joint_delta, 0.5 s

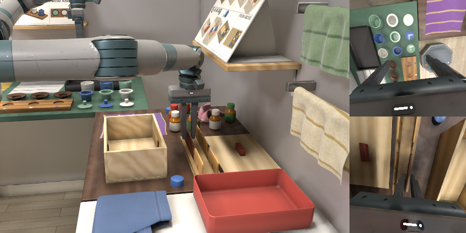R joints 93 15 -102 67 -83 81 -36, 727 -74 63, 0 0 -100, -100 4 0, 18. L joints 6 101 16 125 112 -102 38, 371 482 272, 0 0 -100, 0 -100 0, 128. Torso joints 627. Base. Camera 476 -1122 532, 18 92 -35, 98 -19 0

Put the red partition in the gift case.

R492498497497495493504492 B500500500
